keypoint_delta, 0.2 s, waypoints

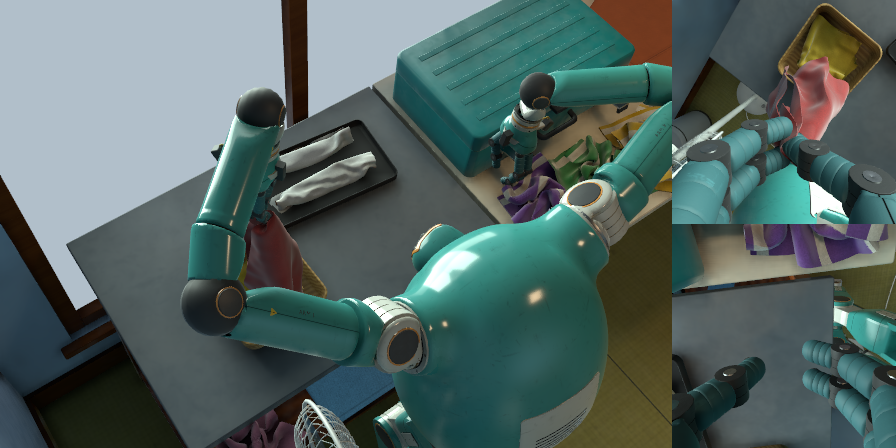R 395 1468 1045, -11 99 -10, 52 -3 -86, 26, tips 0 -22 145, 12 21 146, -12 21 147. L -104 1216 773, -5 99 -13, 35 14 93, 0, tips 0 7 145, 12 -2 147, -12 -2 146. Base. Camera 2466, 2 85 52, 100 -2 0

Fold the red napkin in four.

R506499502495499503500499496t500499500i500500500m500500500 L527500520501499500502500500t500474484i500523487m500518490 B500500500
